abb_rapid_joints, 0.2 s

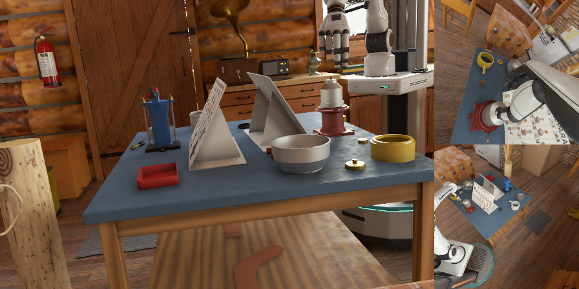R joints -16 18 94 9 39 -43, 681 236 1008, 0 -2 -100, 82 57 -1, 66, tips 21 22 177, 33 109 178, 9 109 178, -14 57 94, -30 56 84. Torso joints 478. Base. Camera 1912 1161 1097, -55 -80 -23, -81 58 -11
MoveAbsJ [-15.6,18.3,94.2,9.5,39.2,-42.8], vmax, fine, tool0;
g_MoveTo 66.3;
Set_thumb [21.2,21.6,176.8];
Set_index [33.4,108.9,177.9];
Set_middle [8.7,109.5,178.1];
Set_ring [-14.4,57.1,93.7];
Set_little [-30.1,55.7,84.5];
Set_torso [478.0];
Set_base [0.0,0.0,0.0];

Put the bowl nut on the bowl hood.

MoveAbsJ [-21.3,19.7,93.8,-2.8,34.0,-18.6], vmax, fine, tool0;
g_MoveTo 48.0;
Set_thumb [21.2,30.6,176.8];
Set_index [33.4,97.9,177.9];
Set_middle [8.7,98.5,178.1];
Set_ring [-14.4,57.1,93.8];
Set_little [-29.7,55.8,84.6];
Set_base [-0.1,-0.1,0.0];
